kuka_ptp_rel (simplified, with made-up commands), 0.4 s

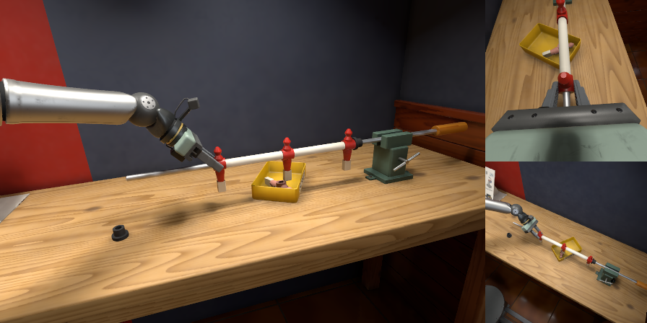R joints -27 70 -77 92 -140 -40 45, 583 -320 126, 2 -70 -72, -100 -2 0, 29. Torso joints 479. Base. Camera -100 -237 383, 92 -20 -35, -24 -97 -7

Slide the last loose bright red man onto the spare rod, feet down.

PTP_REL {A1 0.07, A2 -0.03, A3 0.04, A4 -0.04, A5 0.02, A6 0.03, A7 -0.06}
GRIP(49.8)
